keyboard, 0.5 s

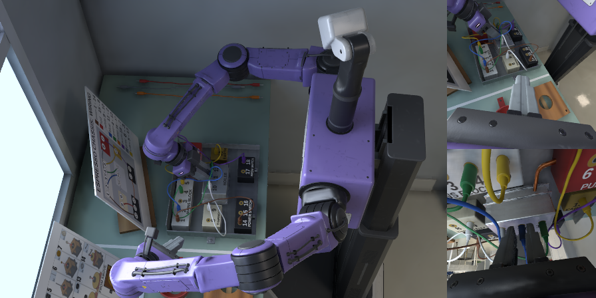R -102 1532 944, 63 77 -4, 6 0 100, 18. L -165 1387 648, 46 57 68, 83 0 -56, 0. Base. Camera 1624, -3 83 56, 100 3 0

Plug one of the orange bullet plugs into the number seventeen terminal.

R> a21 r60 w12 j3
